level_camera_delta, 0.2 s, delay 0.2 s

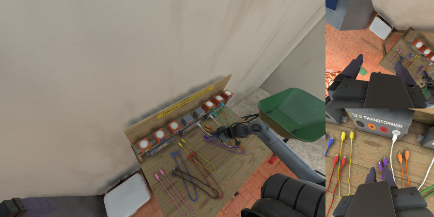R 355 737 324, -39 89 25, 51 -2 86, 25. L -265 302 -67, 0 100 0, 53 0 85, 94. Base. Camera 826, 0 79 61, 100 0 0

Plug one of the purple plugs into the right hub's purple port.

R500504498499501501500 L500500500 B500500500
